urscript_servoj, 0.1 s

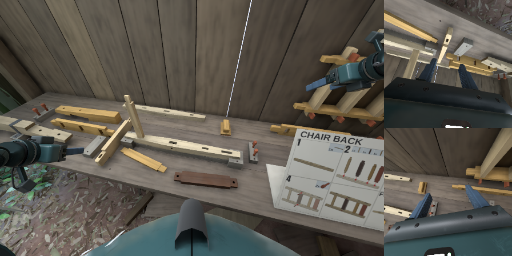R joints 52 64 -22 91 -111 79 4, 570 -452 342, 67 9 -73, 12 -99 0, 82. L joints -34 66 31 124 58 -56 17, 424 422 179, 67 -5 -74, 9 100 1, 54. Torso joints 441. Base. Head 0 43. Camera 112 1 574, 73 0 -68, 0 -100 0
servoj([0.9083, 1.1245, -0.3924, 1.5829, -1.9343, 1.3731, 0.0730]) # right
rq_move(64) # right
servoj([-0.5945, 1.1451, 0.5333, 2.1646, 1.0106, -0.9766, 0.3052]) # left
rq_move(130) # left
set_torso([0.441])
set_base([0.000, 0.000, 0.0000])
set_head([-0.0009, 0.7503])

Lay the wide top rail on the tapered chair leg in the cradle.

servoj([0.9089, 1.1244, -0.3927, 1.5842, -1.9349, 1.3738, 0.0742]) # right
servoj([-0.5953, 1.1441, 0.5344, 2.1639, 1.0118, -0.9762, 0.3033]) # left
set_base([-0.004, -0.031, -0.0183])
